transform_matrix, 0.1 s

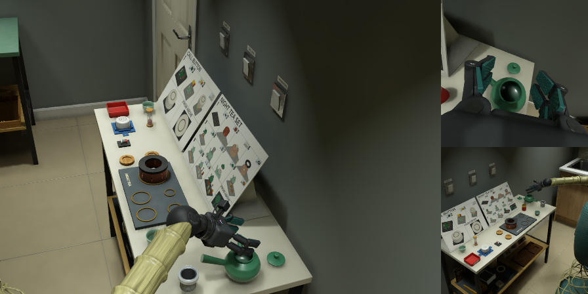R 771 -534 147, 82 -12 -55, -15 -99 0, 80. Base. Camera 125 -1215 1099, 51 65 -57, 82 -57 7
matrix: 0.546 -0.150 0.824 0.771 -0.086 -0.989 -0.122 -0.534 0.833 -0.004 -0.553 0.147; gripper: 0.080
base: 0.000 0.000 0.000

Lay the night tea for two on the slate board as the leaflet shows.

matrix: 0.544 -0.160 0.824 0.771 -0.089 -0.987 -0.134 -0.538 0.834 0.000 -0.551 0.138
